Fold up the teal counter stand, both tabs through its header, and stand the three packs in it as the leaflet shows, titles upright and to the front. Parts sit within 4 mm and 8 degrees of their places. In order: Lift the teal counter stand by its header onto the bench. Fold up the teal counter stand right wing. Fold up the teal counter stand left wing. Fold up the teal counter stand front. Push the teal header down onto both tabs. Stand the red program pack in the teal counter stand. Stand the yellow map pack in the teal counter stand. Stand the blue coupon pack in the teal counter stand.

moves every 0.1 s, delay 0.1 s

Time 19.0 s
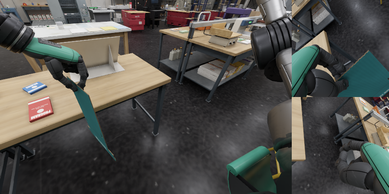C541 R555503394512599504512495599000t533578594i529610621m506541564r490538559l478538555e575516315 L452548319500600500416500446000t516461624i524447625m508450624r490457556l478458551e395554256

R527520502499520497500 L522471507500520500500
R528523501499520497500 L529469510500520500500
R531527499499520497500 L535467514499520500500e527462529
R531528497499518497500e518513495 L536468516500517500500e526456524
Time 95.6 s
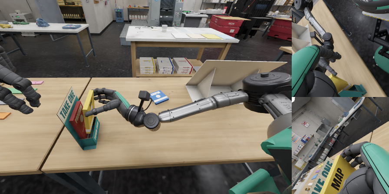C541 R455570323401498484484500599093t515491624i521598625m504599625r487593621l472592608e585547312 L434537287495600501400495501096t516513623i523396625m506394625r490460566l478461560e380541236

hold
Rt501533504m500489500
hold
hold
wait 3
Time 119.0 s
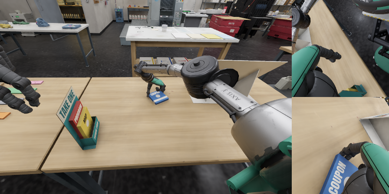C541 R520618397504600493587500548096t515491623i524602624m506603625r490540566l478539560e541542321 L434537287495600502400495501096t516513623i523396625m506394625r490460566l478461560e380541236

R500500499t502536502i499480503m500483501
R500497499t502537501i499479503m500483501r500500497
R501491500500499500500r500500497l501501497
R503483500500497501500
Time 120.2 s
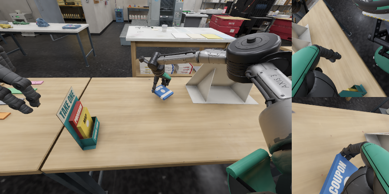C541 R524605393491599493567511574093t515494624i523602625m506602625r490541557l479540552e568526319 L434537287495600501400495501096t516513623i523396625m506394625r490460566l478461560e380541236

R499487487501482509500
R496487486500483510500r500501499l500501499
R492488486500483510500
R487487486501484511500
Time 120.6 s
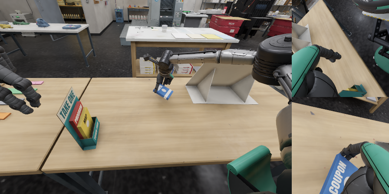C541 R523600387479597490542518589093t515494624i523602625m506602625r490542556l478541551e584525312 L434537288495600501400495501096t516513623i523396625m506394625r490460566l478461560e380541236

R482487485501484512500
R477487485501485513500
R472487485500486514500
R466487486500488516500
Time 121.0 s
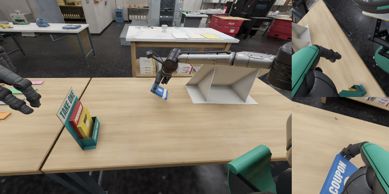C541 R516596382467593486521521596093t515494624i523602625m506602625r490542556l478542551e590526309 L434537288495600501400495501096t516513623i523396625m506394625r490460566l478461560e380541236

R462489487500489517500e498502502
R460491488499491517500
R460490489497492518500
R465492488495492518500
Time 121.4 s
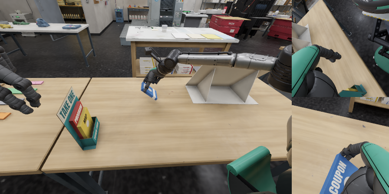C541 R500591376450584480500523597093t515494624i523602625m506602625r490542556l478542551e590527309 L434537287495600501400495501096t516513623i523396625m506394625r490460566l478461560e380541236

R469493488495492518500
R476494487494493518500
R481494484492494518500t501536501r499501500
R488494481491494518500
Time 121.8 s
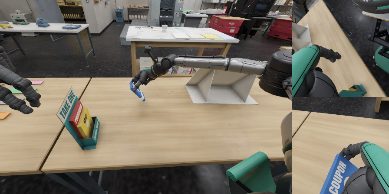C541 R487587371433568468483528595093t515494624i523602625m506602625r490542556l478542551e589532311 L434537287495600501400495501096t516513623i523396625m506394625r490460566l478461560e380541236

R491494478491494518500
R494493473493495518500
R494492468494497518500
R492491462497500519500
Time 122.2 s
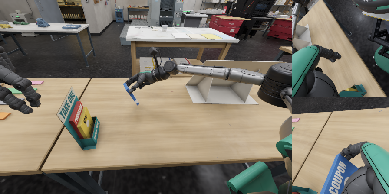C541 R481583362422545456469532589093t514493624i523601625m506602625r489543556l478542551e592539308 L434537287495600501400495501096t516513623i523396625m506394625r490460566l478461560e380541236

R488490457500503519500
R483491455504506517500
R479493456507508515500
R474496457508510514500e498506501
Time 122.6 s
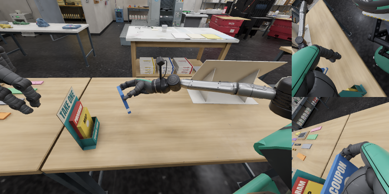C541 R476579346412524460465523591093t514493624i523601625m506602625r489543556l478542551e599545302 L434537287495600501400495501096t516513623i523396625m506394625r490460566l478461560e380541236

R471499459509512513500e489509508
R468504460510513511500
R468507462509512509500
R479507474505508506500
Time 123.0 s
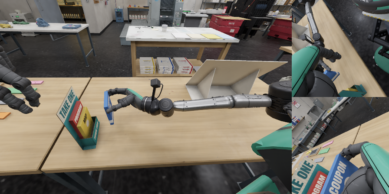C541 R465578330404513477477506597093t514493624i523601625m506602625r489543556l478542551e596548304 L434537287495600501400495501096t516513623i523396625m506394625r490460566l478461560e380541236

hold
R500499500
hold
hold
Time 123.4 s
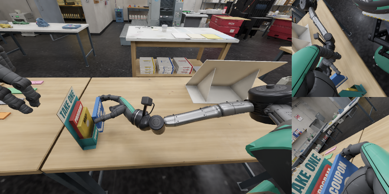C541 R459580324402509484484500599093t514493624i523601625m506601625r489543556l478542551e590553307 L434537287495600501400495501096t516513623i523396625m506394625r490460566l478461560e380541236

hold
hold
hold
hold
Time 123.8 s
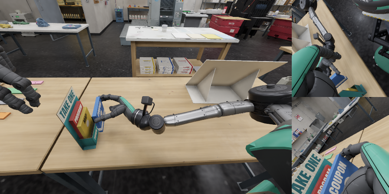C541 R459579324402509484484500599093t514493624i523601625m506601625r489543556l478542551e590553307 L434537287495600501400495501096t516513623i523396625m506394625r490460566l478461560e380541236

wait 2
Rt503538501i499479502
hold
R498500499
R488503498500500501500
R477507497499500501500
R472508496499500502500
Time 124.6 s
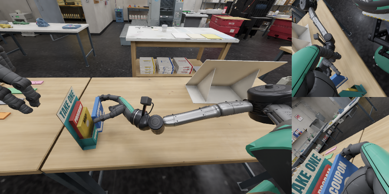C541 R456580324402508484484500599093t514493624i523601625m506601625r489543556l478542551e585555309 L434537287495600502400495501096t516513623i523396625m506394625r490460566l478461560e380541236

R475509497499500501500
R483509497
R491509498
R496511499
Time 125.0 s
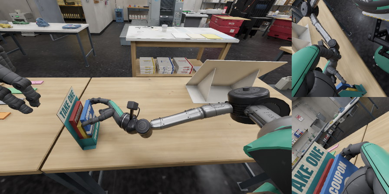C541 R448584322402507484484501599093t514493624i523601625m506601625r489543556l478542551e578560312 L434537287495600501400495501096t516513623i523396625m506394625r490460566l478461560e380541236

R499512500
R500508499
hold
hold
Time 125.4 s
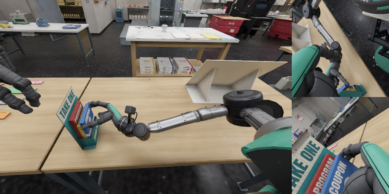C541 R447588322402507484484501599093t514493624i523601625m506601625r489543556l478542551e577562311 L434537287495600501400495501096t516513623i523396625m506394625r490460566l478461560e380541236

R500500500
hold
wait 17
R501504500e499499501
R502509501499500500500
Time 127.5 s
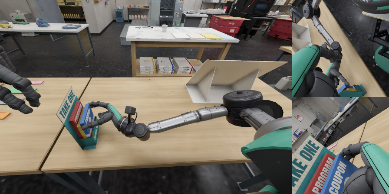C541 R447588322402507484484501599093t514493624i523601625m506601625r489543556l478542551e577562311 L434537287495600501400495501096t516513623i523396625m506394625r490460566l478461560e380541236

R502514501
R501516501
R500517500
R500516500
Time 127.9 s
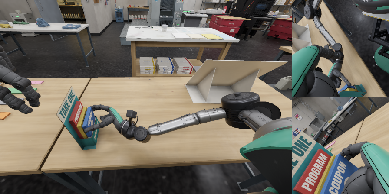C541 R447594323402506484484502599093t514493624i523601625m506601625r489543556l478542551e576563311 L434537287495600501400495501096t516513623i523396625m506394625r490460566l478461560e380541236

R501515500
R500512500
R500507500
hold
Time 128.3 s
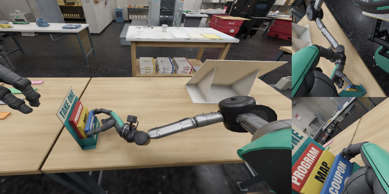C541 R447600323402506484484502599093t514493624i523601625m506601625r489543556l478542551e575567309 L434537287495600501400495501096t516513623i523396625m506394625r490460566l478461560e380541236

R501500500
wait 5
Rt504538501
hold
hold
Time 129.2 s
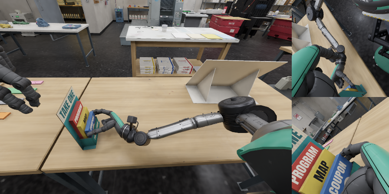C541 R448600323402506484484502599093t515493624i523601625m506601625r489543556l478542551e575567309 L434537287495600501400495501096t516513623i523396625m506394625r490460566l478461560e380541236

R499501500
R499502500501500499500t501528502i499485502m500488500
R499502500t500510502i500495501m500496500
R500502500t500499500i500501500m500501500
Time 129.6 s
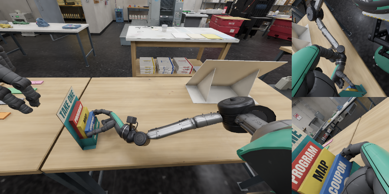C541 R447601323402507484484501599094t516493624i523601625m506601625r489543556l478542551e575567309 L434537287495600501400495501096t516513623i523396625m506394625r490460566l478461560e380541236

Rt500499500i500501500m500501500
R500501499t500499500i500502500m500502500
Rt500499500i500502500m500502500
Rt500497499i500504499m500503500r500499501l500499501
Rr500500503
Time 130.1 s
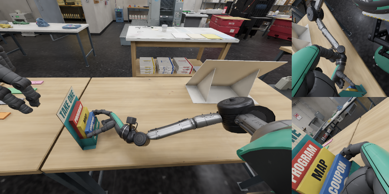C541 R447601323402507484484501599096t515490624i523604624m506604625r489543556l478542551e575567309 L434537287495600501400495501096t516513623i523396625m506394625r490460566l478461560e380541236

Rt500499500i500501500r500500504l501498505
R502500500m501501500r500499503l501499504
R506499501r501497504l501498504
R512498502r501498504l501498503
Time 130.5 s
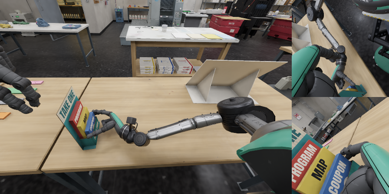C541 R447601323402507484484501599096t515488623i523607624m506606625r490542560l478540555e575567309 L434537287495600501400495501096t516513623i523396625m506394625r490460566l478461560e380541236

R518496504r500499505l501499503
R526490506e523485496
R531482510
R534472516l500501501
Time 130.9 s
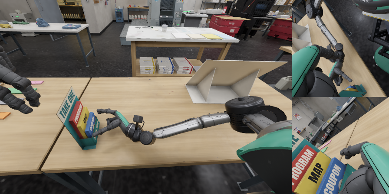C541 R454600324402508484484502599096t515488623i523606624m507606625r490540565l479538558e581564308 L434537287495600501400495501096t516513623i523396625m506394625r490460566l478461560e380541236

R534465521
R533460524
R531462523l500500501
R520476515
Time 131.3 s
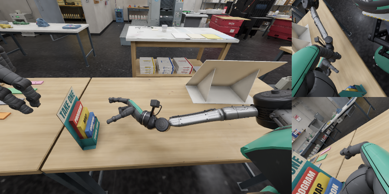C541 R468587332402508484484502599096t515488623i523606624m507606625r490540566l479539559e595554303 L434537287495600501400495501096t516513623i523396625m506394625r490460566l478461560e380541236

R508490506
hold
hold
hold
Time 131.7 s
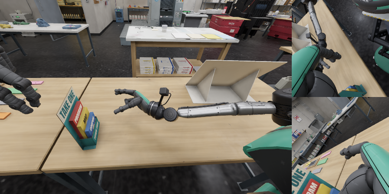C541 R473581336402507484484502599096t515488623i523606624m507606625r490540566l479539560e600550300 L434537287495600501400495501096t516513623i523396625m506394625r490460566l478461560e380541236

hold
hold
hold
hold
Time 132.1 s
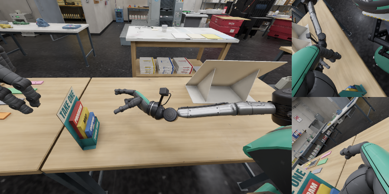C541 R473581336402507484484501599096t515488623i523606624m507606625r490540566l479539560e600550300 L434537287495600501400495501096t516513623i523396625m506394625r490460566l478461560e380541236

hold
hold
hold
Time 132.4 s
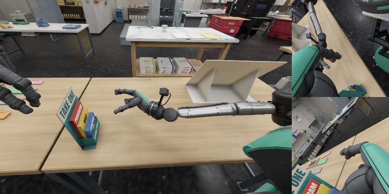C541 R473581336402507484484501599096t515488623i523606624m507606625r490540566l479539560e600550300 L434537287495600501400495501096t516513623i523396625m506394625r490460566l478461560e380541236

hold
hold
hold
hold
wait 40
done
